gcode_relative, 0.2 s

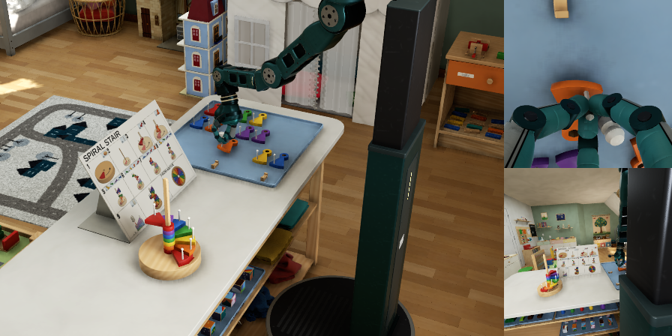R 531 -133 70, 24 -7 -97, 84 -49 24, 2, tips 0 -8 154, 8 5 154, -9 5 154. Base. Camera -529 1862 1327, 37 -77 -52, -90 -43 1

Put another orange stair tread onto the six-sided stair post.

G91 G1 X8.7 Y-2.7 Z32.6 A0.7 B2.9 C0.0 S0.0
M100 (thumb) 0.0 9.9 -5.3
M100 (index) -9.9 -5.5 -8.1
M100 (middle) 13.2 -7.1 -8.9
